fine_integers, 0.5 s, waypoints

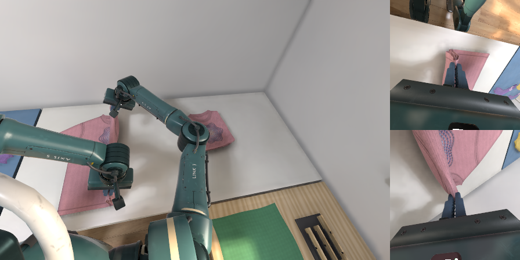R 658 -41 852, 34 45 -83, 3 88 48, 4. L 291 -39 849, 0 33 -94, 2 94 33, 4. Base. Camera 50 -209 1444, 58 -21 -78, -22 -97 10
65767,-4056,85222,1600,27194,6922,406,29078,-3921,84880,-330,-30965,-5216,398,0,0,0

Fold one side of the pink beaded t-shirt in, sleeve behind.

65695,-6428,83021,1691,27080,7462,0,29022,-6324,82656,-445,-30936,-5648,593,1,-2,0
